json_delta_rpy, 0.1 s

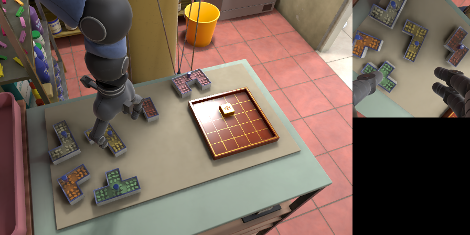R 729 -333 199, -13 -2 -99, -61 79 7, 91, tips 0 -63 177, 15 51 178, -15 51 178. Base. Camera 1166 -352 828, -53 23 -81, 34 94 4

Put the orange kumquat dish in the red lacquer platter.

{"arm": {"position": {"x": 3.8, "y": -19.6, "z": -7.0}, "rotation": {"roll": -0.5, "pitch": 0.7, "yaw": 3.8}, "grip": 0.47, "thumb": {"thumb_x": 0.0, "thumb_y": 3.4, "thumb_z": 0.0}, "index": {"index_x": 0.0, "index_y": -3.5, "index_z": 0.0}, "middle": {"middle_x": 0.0, "middle_y": -3.5, "middle_z": 0.0}}}
